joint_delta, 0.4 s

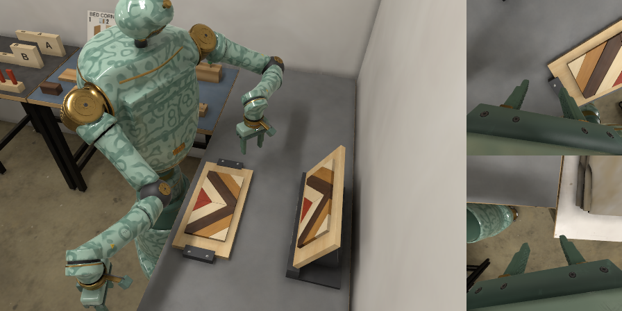R joints 52 -8 68 104 73 142 2, 354 -495 93, -2 0 -100, 66 -75 -1, 60. L joints 54 48 -64 131 111 -127 98, 333 190 122, 0 0 -100, -35 -93 0, 60. Torso joints 393. Base. Camera 867 -592 1063, -43 54 -72, 78 62 0

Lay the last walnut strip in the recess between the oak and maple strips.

done
